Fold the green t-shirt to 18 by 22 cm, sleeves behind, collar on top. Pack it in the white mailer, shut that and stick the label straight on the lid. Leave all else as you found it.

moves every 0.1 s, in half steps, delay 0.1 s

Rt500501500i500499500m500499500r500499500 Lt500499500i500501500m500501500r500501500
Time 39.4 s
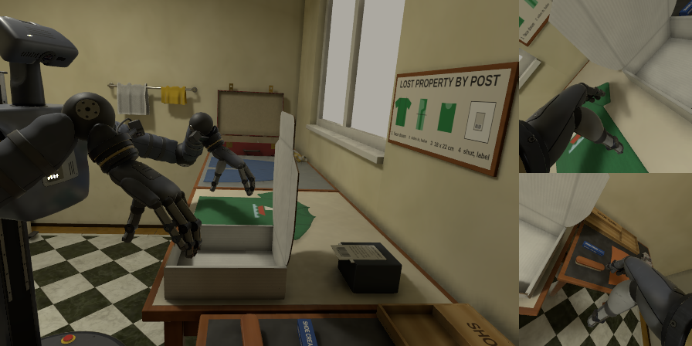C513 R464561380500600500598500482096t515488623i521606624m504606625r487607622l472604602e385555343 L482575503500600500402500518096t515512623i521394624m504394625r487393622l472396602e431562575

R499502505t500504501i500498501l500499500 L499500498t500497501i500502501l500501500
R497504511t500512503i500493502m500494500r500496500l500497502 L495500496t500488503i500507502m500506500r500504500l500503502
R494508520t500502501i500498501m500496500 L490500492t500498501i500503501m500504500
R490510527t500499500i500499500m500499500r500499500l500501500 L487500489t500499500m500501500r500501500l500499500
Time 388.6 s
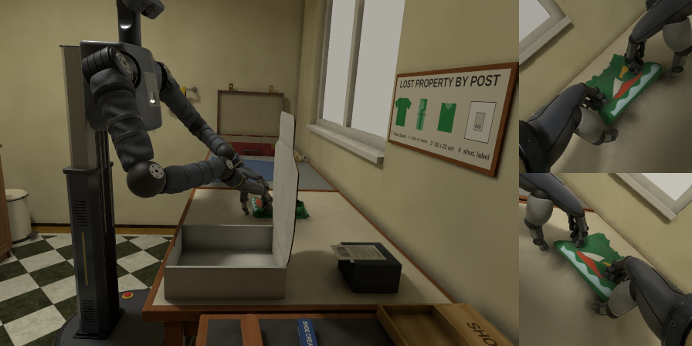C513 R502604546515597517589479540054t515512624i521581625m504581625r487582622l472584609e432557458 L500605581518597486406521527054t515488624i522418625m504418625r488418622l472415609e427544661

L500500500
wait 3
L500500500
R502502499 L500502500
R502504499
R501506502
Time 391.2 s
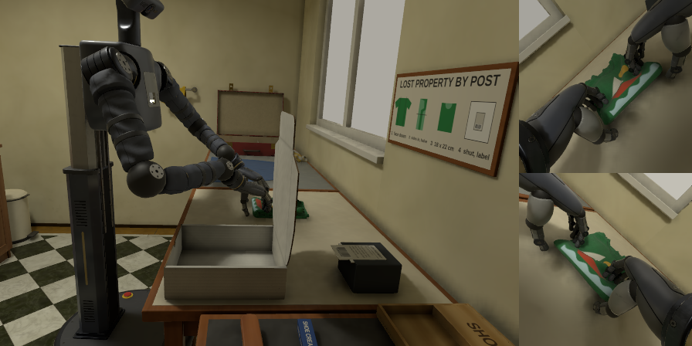C513 R502605546515597517589480540051t515514624i521579625m504580625r487577622l472579609e432557459 L500605581518597486406521527050t515485625i521421625m504419625r488422622l472421610e427544661

R505506501501500497500t502529494i499486498m500492499r500497500l500498500 L506502499499500498500t502470492i500517497m500510498r500504500l500503500
R504502502502500496500i499487498m500491499r500495500l500496500 L506500499498500497500t501481495i500513498m500510499r500507500l500506500
R503500501502500496500t499488502i500504501m500499501r500501500l500501500 L503500498500500496500t499514502i501494501m500500501r500499500l500499500
R503502501501502495500t499481505i501506502m500500501r501500500l501500500 L502502499500500496500t498522506i500491503m500498502r500499500l500499500
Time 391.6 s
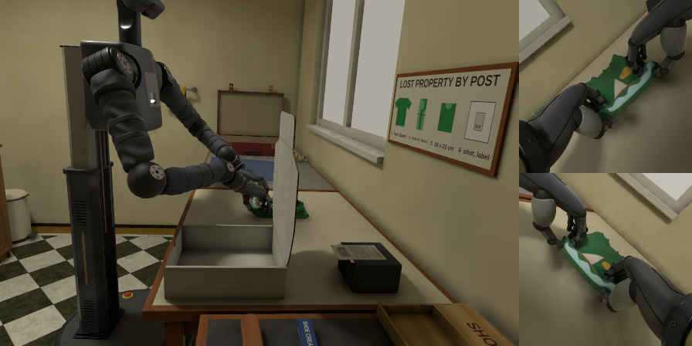C513 R503606547517597518589477540020t516536621i520568624m504572624r487573622l472576609e432557459 L502606580520597485406523526019t516464621i521433624m504429624r488428622l472425610e427545660

R504502502501502495500t499480504i501507502r500501500 L502502499497500495500t499519504i500491502
R504502502502500496500t500498501i500499500r500494500l500493500 L503502498497500495500t500502501i500499500r500504500l500503500
R502506503502498496500t500509499i500494499m500498500r500494500 L504504500499500494500i500503499m500503500r500503500
R501508502503500493500t502520496i499489498m500495499r500495500 L504504500499500494500t500496499m500502499r500506500l500506500
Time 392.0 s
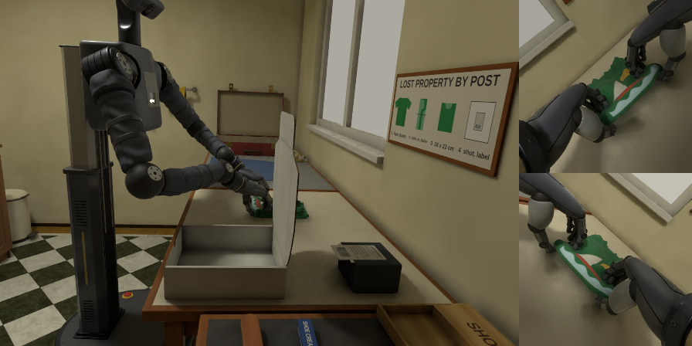C513 R504606547520596519588473540032t515525624i521572625m504573625r488570622l472571609e431558460 L502605580524596484407527526037t515479624i521426625m504427626r488428622l472426610e426546660

R504506502503500493500t503529490i499485496m500492498r500497500l500498500 L504504500499500494500t501486497i500507499m500503499
R505502501503500493500t503525490i499485496m501491498r500496500l500497500 L504504500498500492500t502476493i500512497m500506498
R503502501504500491500t501514494i500489497r500496500l500496500 L504502500498500489500t503471490i500516496m500508498r500502500l501502500
R501504502504500491500t501513495i500488497m500494499r500496500l500496500 L502500499498500489500t502478492i499513497m500508498r500503500l501503500
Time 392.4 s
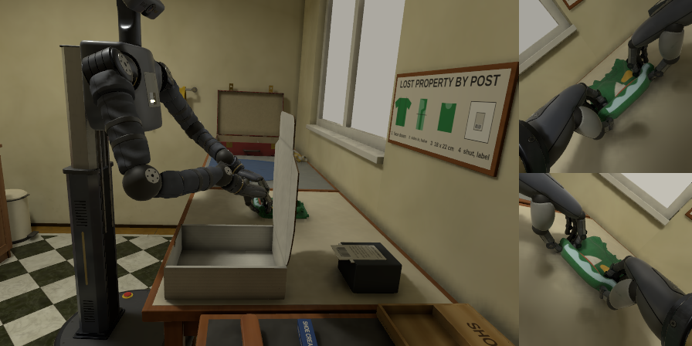C513 R505606548525595521587468539006t517544619i520564624m504566624r488567622l472568609e429559460 L503606580528594483409532526012t516461620i521436623m504432624r488432622l472430610e424547660

R504506502504500491500t501512495r500496500l500496500 L502502499498500492500i499511498m500506499r500504500l500504500
R505508501504500491500t501515493i500486496m500494498r500496500 L503502498497500490500t502487495i499513497m500506499r500504500l500505500
R504506500504500491500m500494498r500496500l500497500 L504502500497500490500t502486494i500514496m500507499r500504500l500504500
R503504501504500491500t501517492i500485495m500494498 L503504501497500490500t502484493i500515495m500507498r500504500l500504500
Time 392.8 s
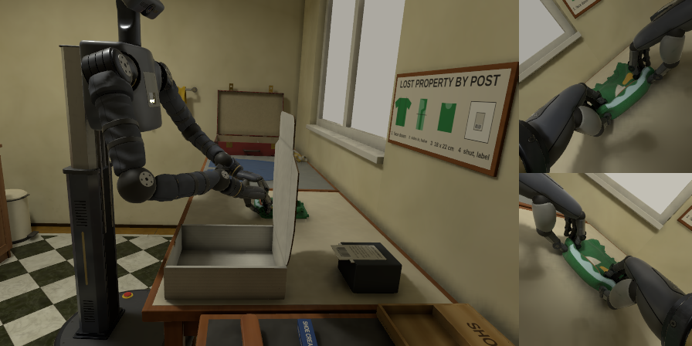C513 R506607548532592524584461538005t517544620i521563624m504564624r488563622l472564609e425562461 L504606579535592481411539525004t516456620i520437625m504437624r488437622l472435610e420550658

R503504501505500490500m500494498 L504502500497500488500i500516495m500507498r500504500l500503500
R503506501505500490500i499484495m501494498 L502504499497500488500t502483492l500503500
R503506501505500490500t501518492m501493498r500498499l500499500 L502504499497498488500m501508498r500502500
R503504501504502491500 L503504501497498490500t502482491i499517494r500502500l500502500
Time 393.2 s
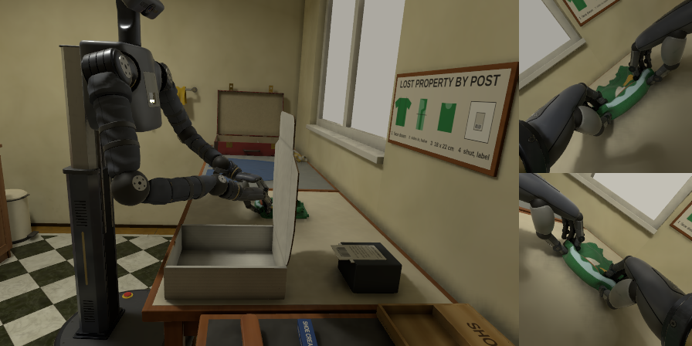C513 R507607548539588527580453536004t518544620i521564625m504563624r488562622l472562609e420564463 L505606579543588479415547524003t517455620i522437625m504438624r488441622l472439610e416553657

Ri499483494m500493498r500497500l500498500 L503502501
R503504501t501519491i499482494m500492498r500497500 Li498518494m500508497
Rm500492497 L503502498t501481491
Lr500501500l500501500
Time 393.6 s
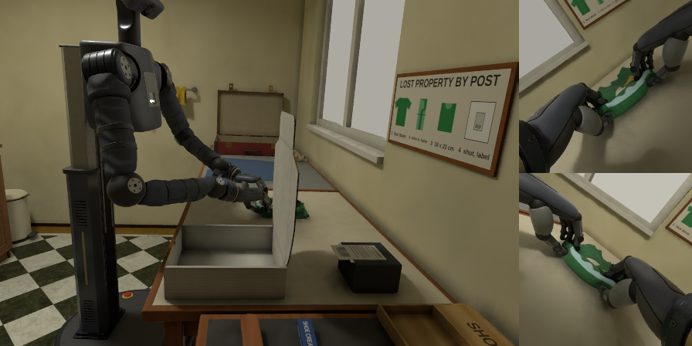C513 R507607549542586528579450535004t518544621i521564625m504562625r487560622l472560609e417566465 L505606579546586478417550523003t517456620i520437625m504439625r488443622l472441610e413555655

Ri499481494r500497499 Lm500508497
R503506501l500499500 Lt502480490i500519493m501509496r500501500
Rt501520490i500481493m500492497 Ll500501500
R502504499
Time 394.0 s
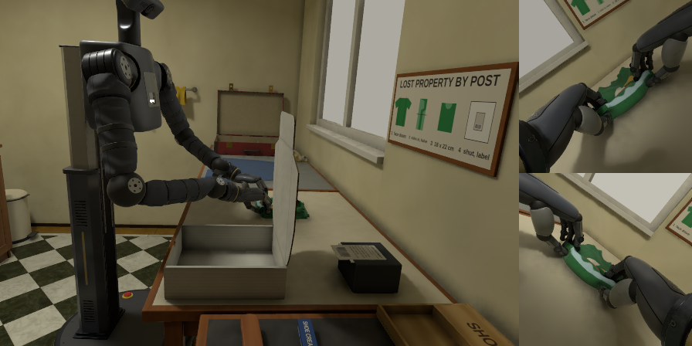C513 R507607549542586528579450535004t518544621i520564626m504562624r487559622l472560609e417566465 L505606579546586478417550523003t516455620i520437626m504439625r488444622l472442610e413555655

Ri500481493
R502506499m501492497 L503504501
hold
L500502500
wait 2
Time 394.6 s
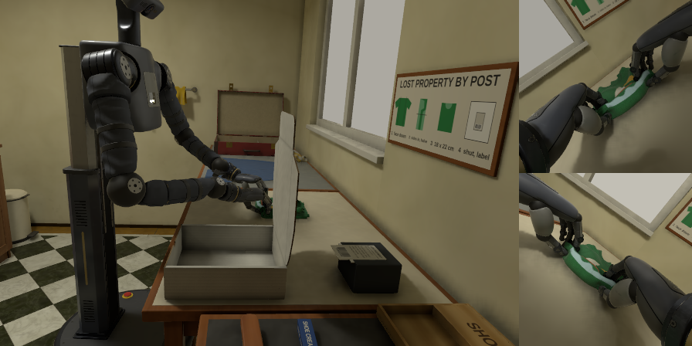C513 R507607549542586528579450535004t518544621i521564626m504562625r487559622l472559609e417566465 L505607579546586478417550523003t517455620i520437626m505439625r488444622l472442610e413555655

R503508501 L502504499
hold
R502506499
L503502501
hold
hold
L502504499
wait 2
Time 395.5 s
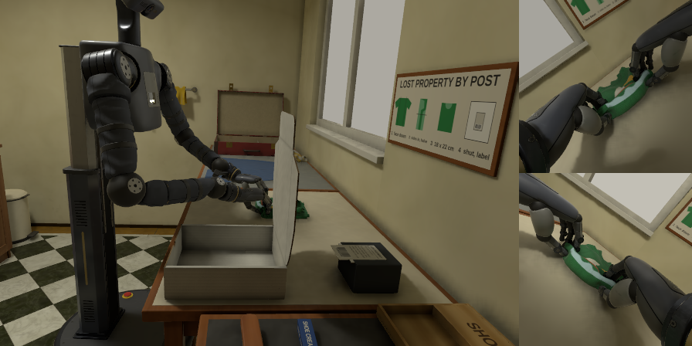C513 R507607549542586528579450535004t518544621i521564626m504562625r487559622l472559609e417566465 L505607579546586478417550523003t517455620i520437626m505439625r488444622l472442610e413556654

hold
R502502499 L503498501
R503496498 L503494501
R504488500 L503486501
R504478500i499481493 L503478501
R503470498501498502500 L503472501502500499500
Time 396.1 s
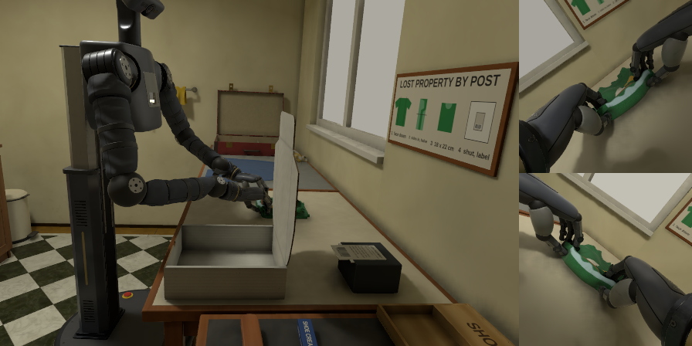C513 R507606549542586528579450535004t518544621i521563626m504562625r487559622l472559609e418566465 L506605579545586478416550523003t517455620i520437626m505439625r488444622l472442610e413555655

R502466499r500498500l501499500 L503468501
R502464499 L503468501
R504464500 L503466501
R504466500 L503466501
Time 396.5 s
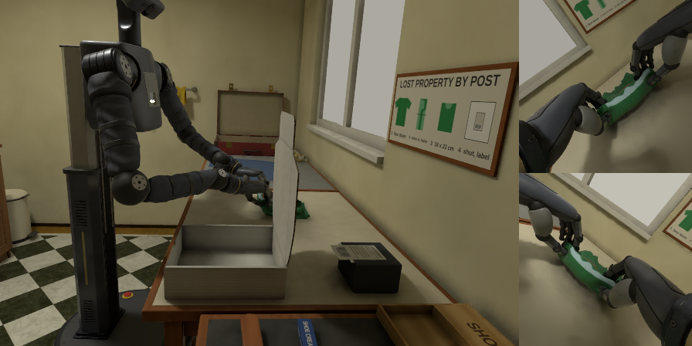C513 R508598548541587529579451536004t518544621i522563626m504562625r487558622l473558609e422563461 L506598579546586479417550523003t517455620i520437626m505439625r488444622l472442610e416551659

R503466501t501521490 L503466501
R502466499 L502466499
R502466499m500491497 L502466499e518480515
R503466501i498480493 L503466501e518480515
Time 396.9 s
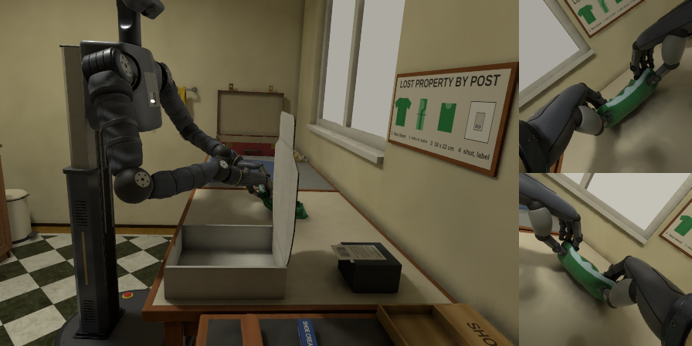C513 R509591548541587529579451536004t518544621i522564626m504562625r487558622l473558609e425561459 L507590579546586479417550523003t517455620i520437626m505439625r488444622l472442610e419548661

R503466501 L503466501e513484511
R504464500t501522489r500498499 L503466501e511486510
R503464501l500499500 L503466501e510484508
R502466499m501491496 L502464499e511484507
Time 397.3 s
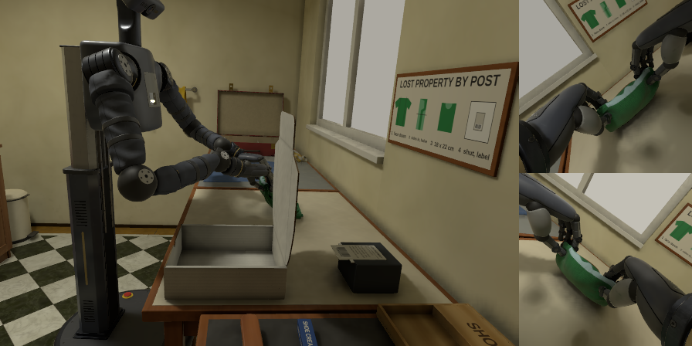C513 R510583548541587529579451536003t518544621i520563626m504561625r487557622l473558609e428558457 L507583580546586479417550523003t517455620i520437626m505439625r488444622l472442610e421544664

R503466498 L503466501e511486507
R503470501i500479492 L503470501e510488508
R503472501 L502474499e509490506
R502480499 L500478500e507492503
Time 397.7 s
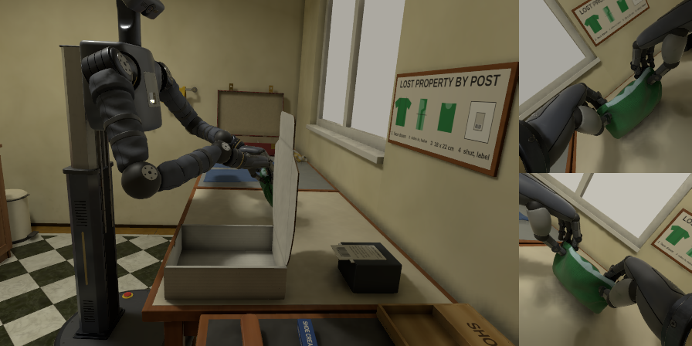C513 R510577548541587529579451536003t518544621i520563626m504561625r487557622l473557609e430557456 L508577580546586479417550523003t517455620i520437626m505439625r488444622l472442610e423542665

R502486499 L500484500e504494502
Le503496501
R500498500
hold
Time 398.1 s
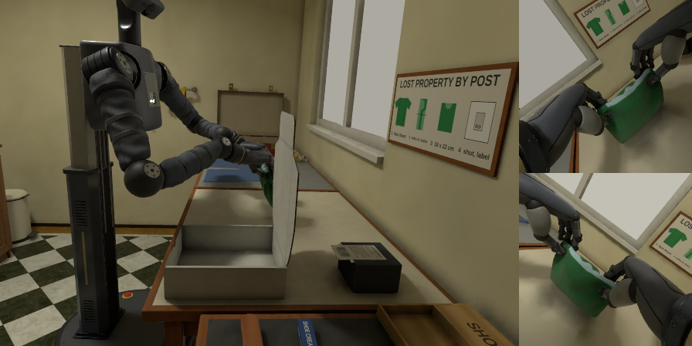C513 R510574548541587529579451536003t518544621i520563626m504561625r487557622l473557609e432556456 L508573580546586479417550523003t517455620i520437626m505439625r488444622l472442610e424541665

hold
hold
R500494500 L500494500501500502500
R500488500 L500488500
R500480500 L500480500
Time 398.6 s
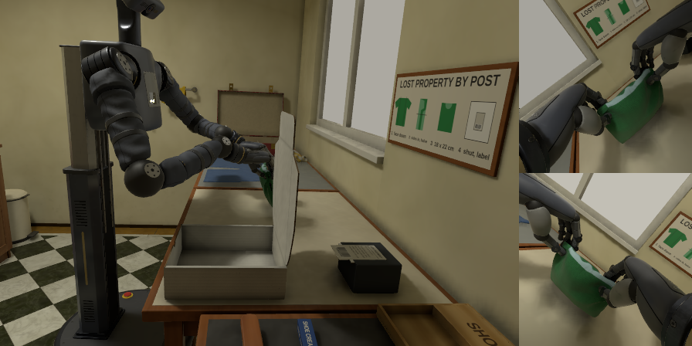C513 R510573548541587529579451536003t518544621i520563626m504561625r487557622l473557609e432556456 L508572580545587479416549524003t517455620i520437626m505439625r488444622l472442610e425540666

R497474499e516490495 L500476500499500503500
R497468499498502501500e519486496 L500470500
R500464500 L499464498
R500462500498500501500 L499462498501500502500
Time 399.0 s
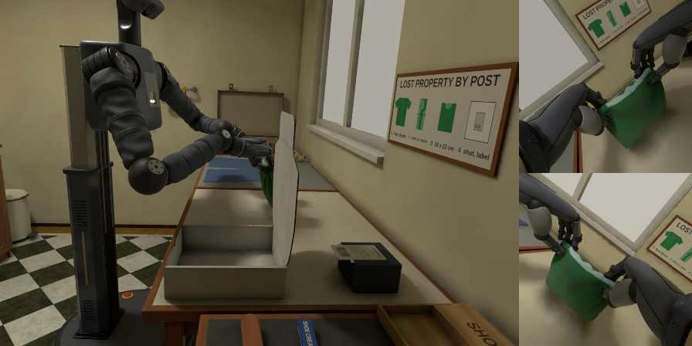C513 R510567548541587528580451535003t518544621i520563626m504561625r487557622l473557609e435554455 L508567580544587479416548524003t517455620i520437626m505439625r488444622l472442610e426538667

R500462500 L499464498
R499462498 L499464498501500502500
R497464499499500503500 L499462498
R497464499 L500464500501500502500
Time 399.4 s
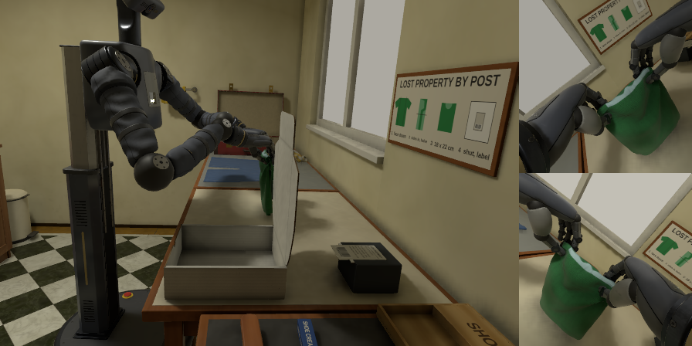C513 R510559548540587527580452536003t518544621i520563626m504561625r487557622l473557609e438551455 L508559579543588479415547524003t517455621i520437626m505439625r488444622l472442610e429535667

R500462500 L499464498
R499462498 L501464497
R498462497 L499464498
R498464497 L498462497499500503500
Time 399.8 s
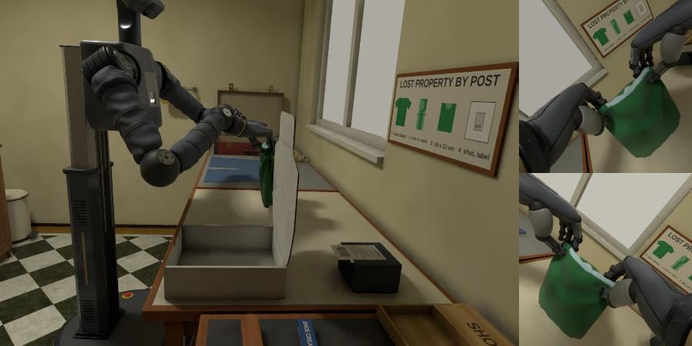C513 R510551548539588527580453536003t518544621i520563626m504561625r487557622l473557609e442548455 L508551579542588480415546524003t517455621i520437626m505439625r488444622l472442610e432532668

R498464497499500503500 L498462497
R498464497 L499462494r500501500
R498462497e521480497 L499464494
R497462495 L498464497e519480500
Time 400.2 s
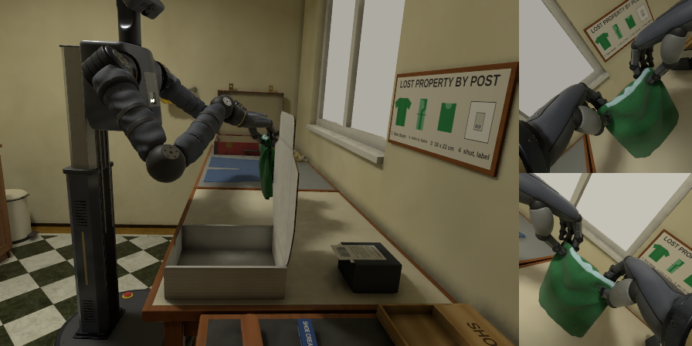C513 R509542547538588527581454536003t518544621i520563626m504561625r487557622l473557609e447544455 L507542578541589479414545524003t517455621i520437626m505439625r488445622l472442610e436529667

R499464494 L497464495e519480500
R499468494 L499466494e517488494
R498472497 L499472494
R498478497 L498478497
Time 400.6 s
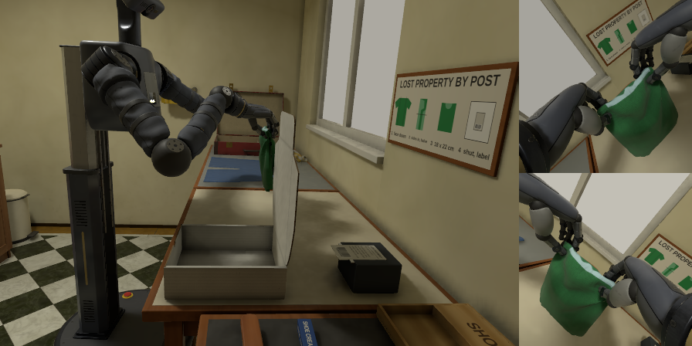C513 R509535546538588527581454536003t518544621i520563626m504561625r487557622l473557609e450541455 L507535577541589479414545524003t517455621i520437626m505439625r488445622l472442610e440526666

R499484498 L499484498
hold
hold
hold
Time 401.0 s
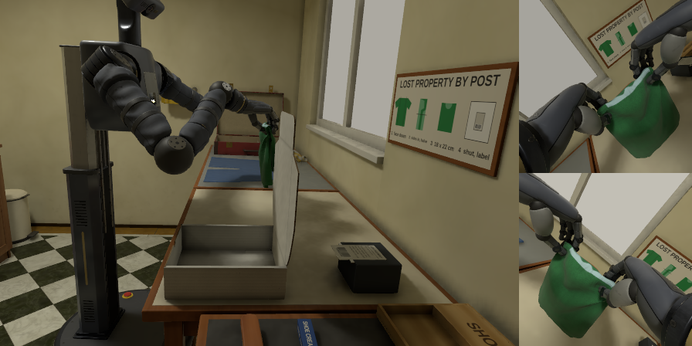C513 R509533545538588527581454536003t518544621i520563626m504561625r487557622l473557609e451540455 L507533576541589479414546524003t517455621i520437626m505439625r488445622l472442610e441525666

hold
hold
hold
hold
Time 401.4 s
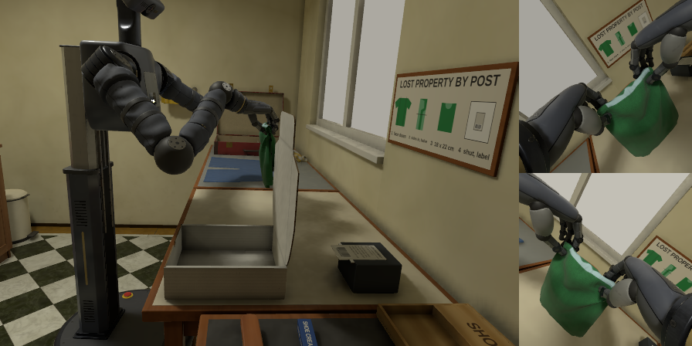C513 R509533546538588527581454536003t518544621i520563626m504561625r487557622l473557609e451540455 L507533576541589479414545524003t517455621i520437626m505439625r488445622l472442610e441525666

hold
hold
hold
hold
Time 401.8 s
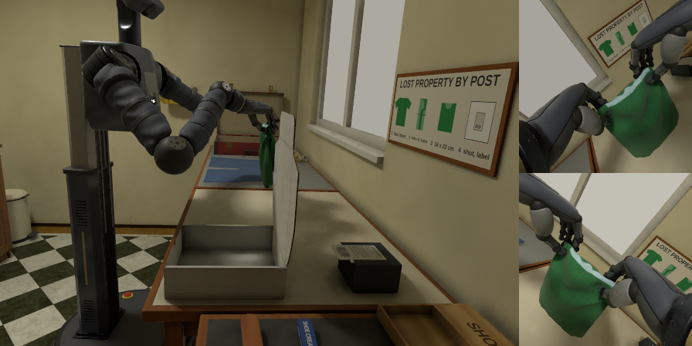C513 R509533546538588527581454536003t518544621i520563626m504561625r487557622l473557609e451540455 L507533577541589479414545524003t517455621i520437626m505439625r488445622l472442610e441525666

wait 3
B500500504
B500500512
B500500520
L499498503 B500500528
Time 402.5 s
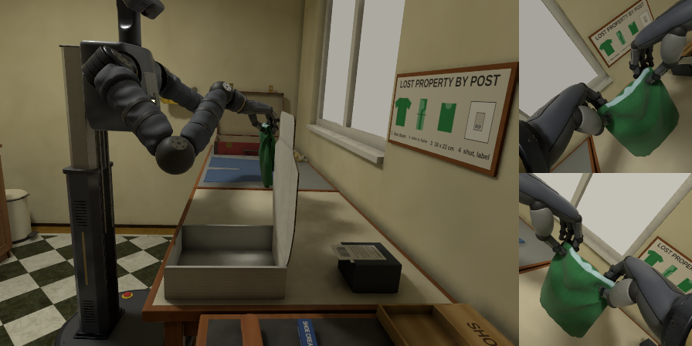C513 R509533547538588527581454537003t518544621i520563626m504561625r487557622l473557609e452540456 L507533578542589480414545523003t517455621i520437626m505439625r488445622l472442610e439525667

B500500535
B500500542
L498500501 B500500547
R499498503 B500500554
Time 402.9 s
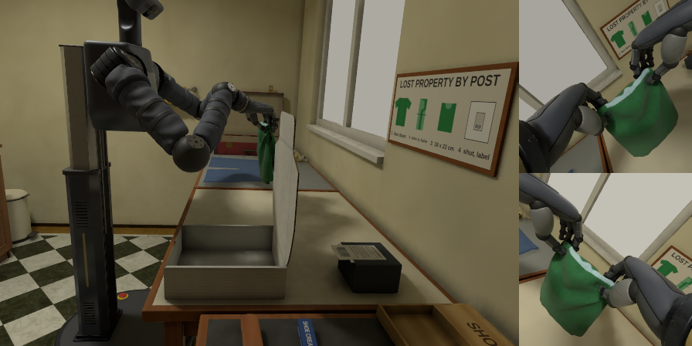C513 R508533561535588531576454545003t518544621i520563626m504561625r487557622l473557609e461540464 L503533591543589484412545514003t516455621i520437626m505439625r488445622l472442610e427525673

B500500560
B500500565
R498500501 L498500501 B500500569
L498500501 B500500573
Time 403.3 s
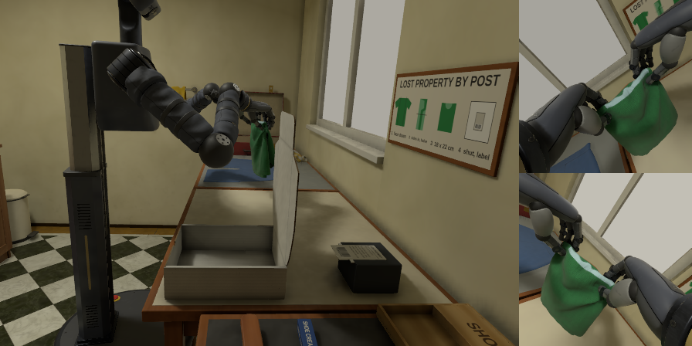C513 R504533584529588537567454558003t518544621i520563626m504561625r487556621l473557609e475540480 L493533613545589492411545498003t516455621i520437626m505439625r488445622l472442610e404525679

B500500576
B500500579
B500500582
B500500583
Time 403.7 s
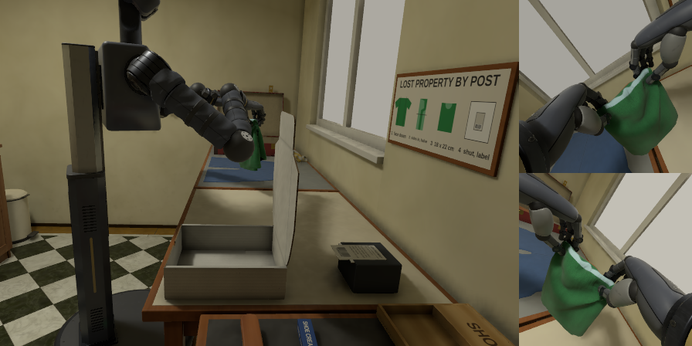C513 R491533615518588543550454574003t519544621i520563626m504561625r487556621l473557609e491540511 L473533640546589504415545475003t515455620i520437626m505439625r488445622l472442610e365525681

Rr501499500 B500500583
B500500583
B500500582
B500500581
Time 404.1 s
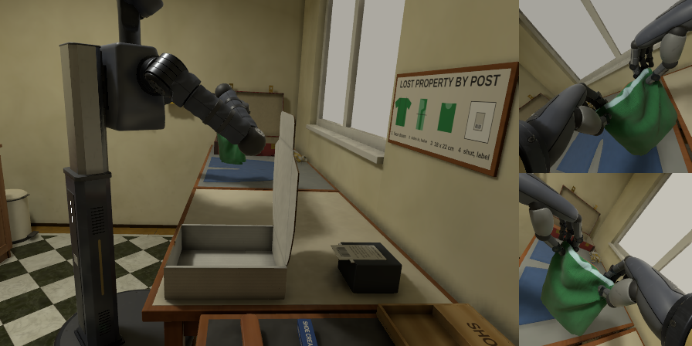C513 R474533638508588546532454583003t520544621i520563626m504560625r488556621l473557609e496540533 L451533659544589514422545457003t515455620i520437626m505439625r488445622l472442610e341525676

B500500578
Lm500510496 B500500575
B500500571
B500500567
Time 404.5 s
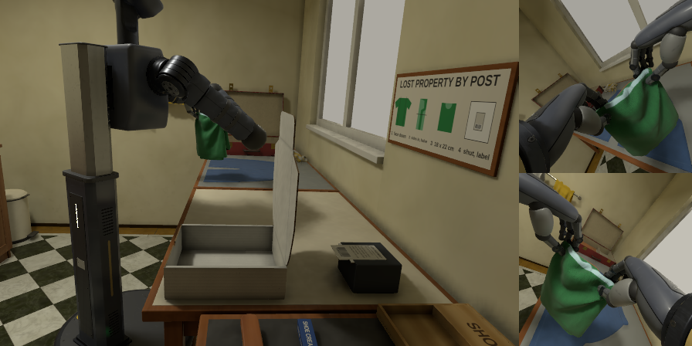C513 R450533658497588547512454588002t520544621i520563626m504560625r488555621l473557609e497540561 L422533673539589524435545439003t515455620i520437626m505438625r488445622l472442610e312525663

B500500562
B500500557
B500500551
R502500499 B500500544
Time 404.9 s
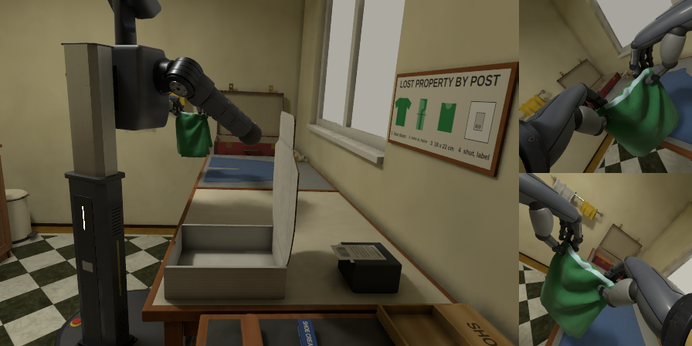C513 R428533670489588545495454589002t520544621i520563626m504560625r488555621l473557609e492540584 L398533679534589531448545428003t514456620i521438625m504438626r488445622l472442610e291525648

L502498499 B500500537
B500500530
B500500523
R502500499 L502500499 B500500516
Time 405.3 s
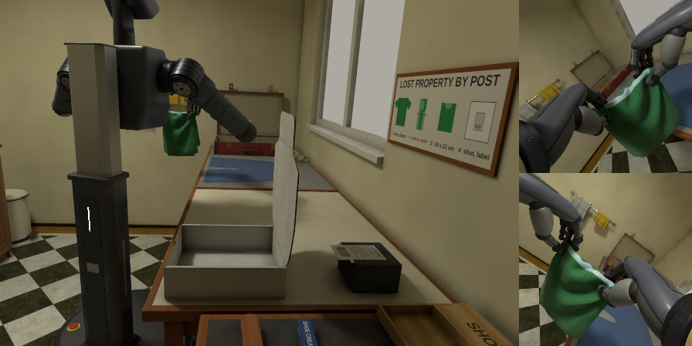C513 R413533675483588544484454587002t521544621i520563626m504560625r488555621l473557609e488540597 L383533680530589535456545422003t514456620i521438625m504438626r488445622l472442610e280525637

R503500498 L504500500 B500500508
B498500502
B491500499
B482500499
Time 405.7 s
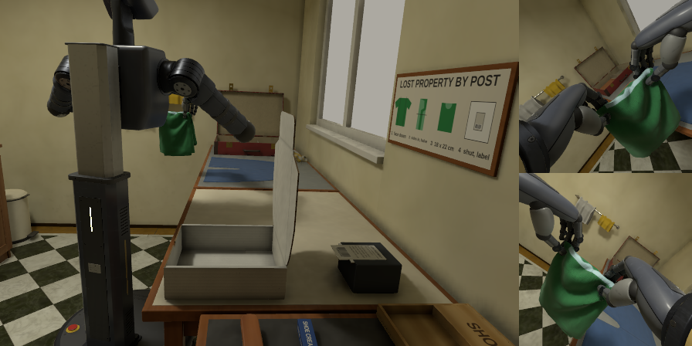C513 R410533675482588543482454587002t521544621i520563626m504560625r488555621l473557609e486540598 L379533680529589536459545421003t514456620i521438625m504438626r488445622l472442610e278526633

B473500499
R498494492 B465500500
B458500500
B451500500
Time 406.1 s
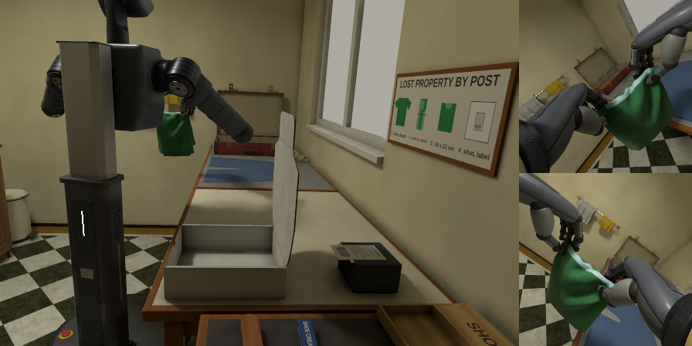C513 R408533665482588543482454587002t521544621i520563626m504560625r488555621l473557609e484540589 L377533670529589536459545421003t514456621i521438625m504438626r488445622l472442610e276526624

B445500500
L498498497 B440500500
B436500500
B433500499
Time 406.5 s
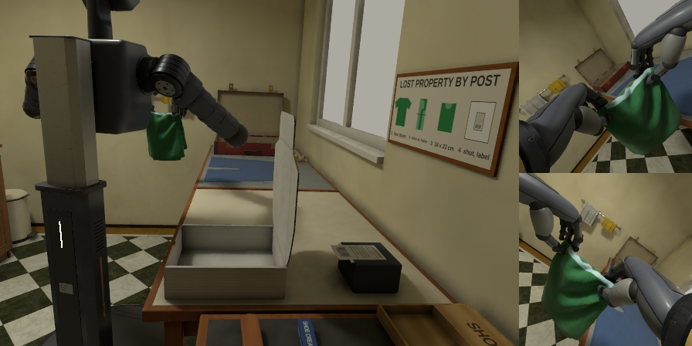C513 R403533642482588543482454587002t521544621i520563626m504560625r488555621l473557609e479540566 L372533647529589536459545421003t514456621i521438625m504438626r488445622l472442610e271525601

B431500499
B430500500
B431500500
B433500500
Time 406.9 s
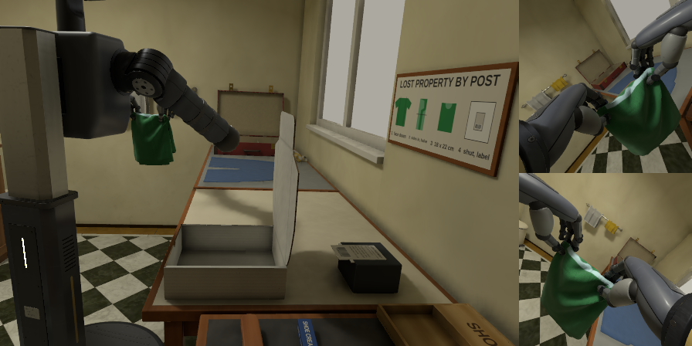C513 R396533609482588543482454587002t521544621i520563626m504560625r488555621l473557609e471540529 L365533613529589536459545421003t514456621i521438625m504438626r488445622l472442610e263525564

B436500500
B439500500
L501500502498500501500 B444500500
B450500499
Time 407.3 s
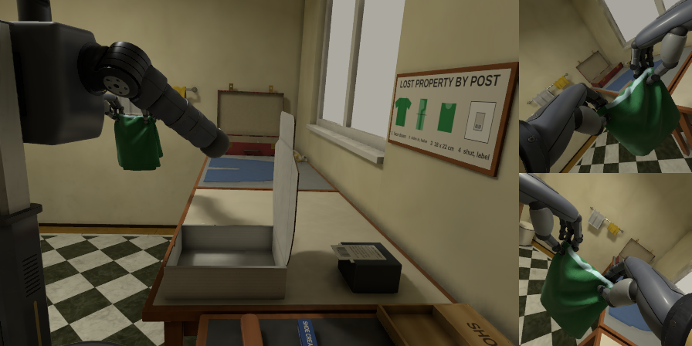C513 R390533584482588543482454587002t521544621i520563626m504560625r488555621l473557609e467540509 L360533589529589536459546421003t514456621i521438625m504438626r488445622l472442610e258525544

B457500499
L500502504 B464500500
B472500500
B480500500
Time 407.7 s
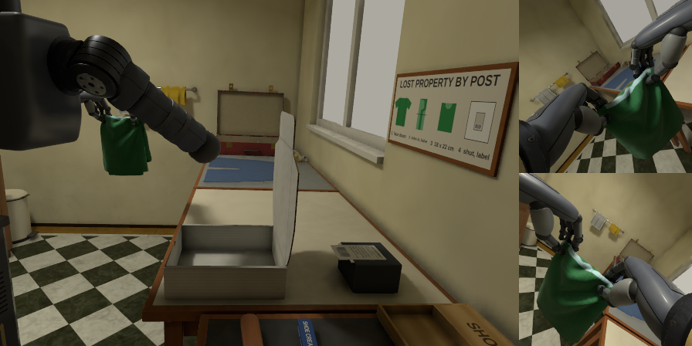C513 R386533565482588543482454587002t521544621i520563626m504560625r488555621l473557609e463540490 L356532570529589536458545421003t514456621i521438625m504438626r488445622l472442610e254525525

B489500500
B497500499
B501500494
B501500486
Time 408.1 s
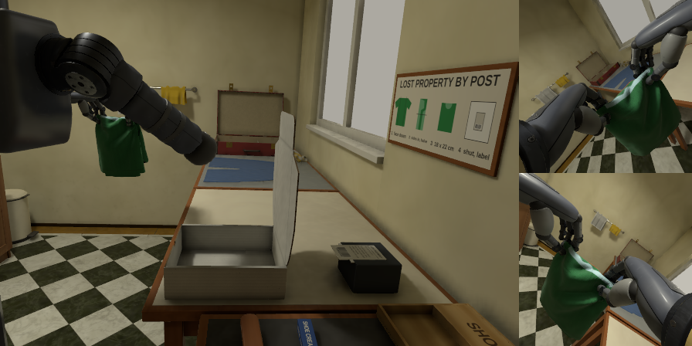C513 R385532559482588543482454587002t521544621i520563626m504560625r488555621l473557609e462540484 L354532564529589536458545421003t514456621i521438625m504438626r488445622l472442610e253525520

B500500477
L502498496 B500500469
R502498496 B500500462
B500500455
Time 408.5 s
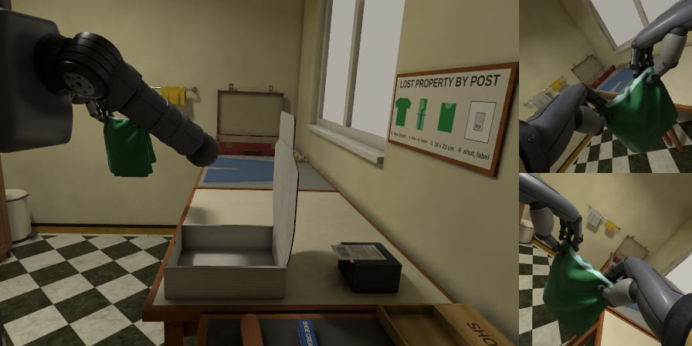C513 R393533558485588544487454588002t521544621i520563626m504560625r488555621l473557609e465540477 L363533565531589534453545424003t514456621i521438625m504438626r488445622l472442610e259525526

L503500501 B500500449
R502500499 Lt504479490 B500500443
B500500437
B500500432
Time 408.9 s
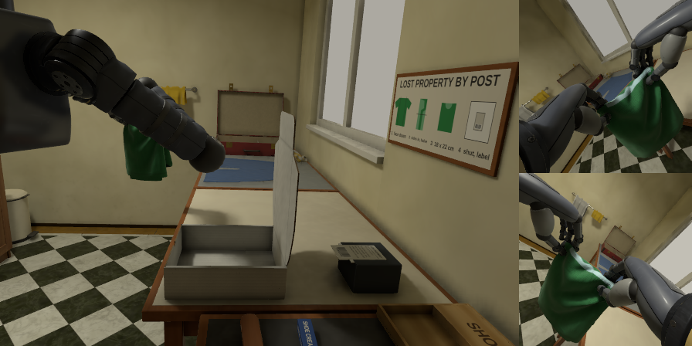C513 R412533551492588546501454589002t520544621i520563626m504560625r488555621l473557609e470540460 L383533562535589528442545432003t515456621i520438625m504438626r488445622l472442610e274525540

R501500497500502500500 Li500519493l500501500 B500500428
B500500425
Li499519493 B500500422
B500500419
